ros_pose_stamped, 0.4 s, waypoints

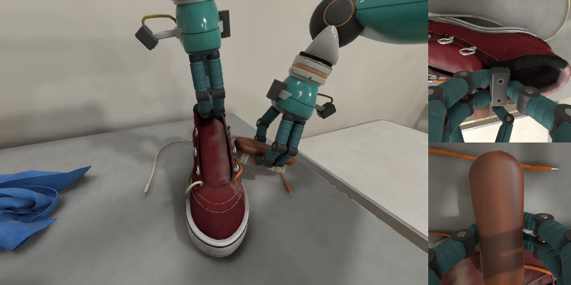R 481 -177 856, 2 35 -94, -100 6 0, 27, tips 0 -22 145, 12 22 146, -12 22 146. L 509 -78 951, 12 -14 -98, 99 -6 13, 12, tips 0 14 145, 12 -14 146, -12 -14 146. Base. Head -12 30. Camera 197 -19 1060, 85 -18 -50, -21 -98 0
right_pose: {position: {x: 0.4809, y: -0.1766, z: 0.8562}, orientation: {x: -0.674, y: 0.717, z: 0.122, w: 0.132}}
right_gripper: {position: 0.0268}
right_thumb: {thumb_x: 0.0000, thumb_y: -0.0220, thumb_z: 0.1446}
right_index: {index_x: 0.0115, index_y: 0.0217, index_z: 0.1458}
right_middle: {middle_x: -0.0115, middle_y: 0.0220, middle_z: 0.1459}
left_pose: {position: {x: 0.5090, y: -0.0779, z: 0.9514}, orientation: {x: 0.729, y: 0.678, z: -0.006, w: 0.094}}
left_gripper: {position: 0.0116}
left_thumb: {thumb_x: 0.0000, thumb_y: 0.0144, thumb_z: 0.1447}
left_index: {index_x: 0.0115, index_y: -0.0143, index_z: 0.1455}
left_middle: {middle_x: -0.0115, middle_y: -0.0143, middle_z: 0.1458}
base: {forward: 0.0000, left: 0.0000, turn_left: 0.000}
head: {pan: -0.209, tilt: 0.526}

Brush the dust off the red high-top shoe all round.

right_pose: {position: {x: 0.5286, y: -0.1769, z: 0.8584}, orientation: {x: -0.672, y: 0.718, z: 0.120, w: 0.134}}
right_gripper: {position: 0.0122}
right_thumb: {thumb_x: 0.0000, thumb_y: 0.0078, thumb_z: 0.1311}
right_index: {index_x: 0.0115, index_y: -0.0058, index_z: 0.1331}
right_middle: {middle_x: -0.0115, middle_y: -0.0051, middle_z: 0.1344}
left_pose: {position: {x: 0.5080, y: -0.0797, z: 0.9509}, orientation: {x: 0.725, y: 0.682, z: -0.002, w: 0.095}}
left_gripper: {position: 0.0000}
left_thumb: {thumb_x: 0.0000, thumb_y: -0.0167, thumb_z: 0.1256}
left_index: {index_x: 0.0115, index_y: 0.0087, index_z: 0.1353}
left_middle: {middle_x: -0.0115, middle_y: 0.0112, middle_z: 0.1332}
base: {forward: -0.0001, left: 0.0000, turn_left: 0.000}
